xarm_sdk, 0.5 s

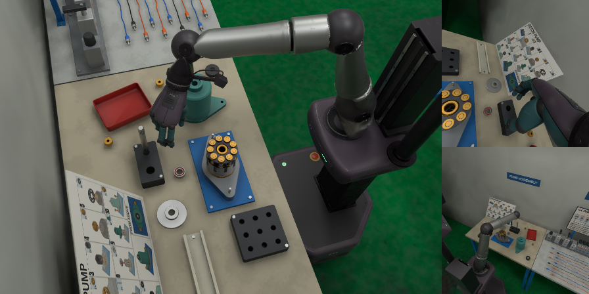R 601 -1 1062, -1 0 -100, 66 75 -1, 52, tips 15 14 125, 23 82 126, 6 80 126, -10 41 65, -22 39 59. Base. Camera 686 576 2022, -17 -46 -87, -96 28 4
arm.set_servo_cartesian([601.4, -0.8, 1062.0, -179.5, -0.2, 138.8])
arm.set_gripper_position(457)
arm.move_thumb(15.1, 14.2, 124.8)
arm.move_index(23.4, 81.8, 125.9)
arm.move_middle(6.4, 79.7, 125.6)
arm.move_ring(-9.8, 40.6, 65.4)
arm.move_little(-21.7, 39.3, 59.1)
base.move(0.0, 0.0, 0.0)

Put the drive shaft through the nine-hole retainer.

arm.set_servo_cartesian([681.8, -56.1, 1054.4, -180.1, 0.2, 130.1])
arm.set_gripper_position(254)
arm.move_thumb(15.0, 25.0, 124.4)
arm.move_index(23.5, 67.7, 125.4)
arm.move_middle(6.4, 68.6, 125.6)
arm.move_ring(-9.8, 40.6, 65.0)
arm.move_little(-21.5, 39.4, 58.9)
base.move(0.0, 0.1, 0.0)
